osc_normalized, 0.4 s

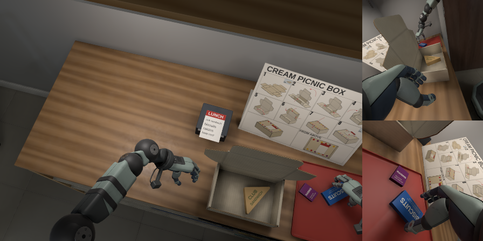R 631 -366 919, 9 -10 -99, 76 65 0, 70, tips 13 -3 104, 18 78 107, 3 82 105, -10 82 102. L 520 173 999, -37 -21 -91, -50 87 0, 37, tips 13 -15 104, 18 -64 105, 3 -64 105, -10 -64 102. Base. Camera 353 148 1952, 36 9 -93, 25 -97 0

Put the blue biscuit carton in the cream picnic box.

[0.001, 0.006, -0.226, 0.000, 0.001, 0.008, -0.75, 0.000, 0.000, 0.000, 0.000, 0.000, 0.000, 0.000, 0.000, 0.000, 0.000, 0.000, 0.000, 0.002, 0.000, -0.001, 0.000, 0.000, 0.000, 0.09, 0.000, 0.000, 0.000, 0.000, 0.000, 0.000, 0.000, 0.000, 0.000, 0.000, 0.000, 0.000, 0.000, 0.000, 0.000]
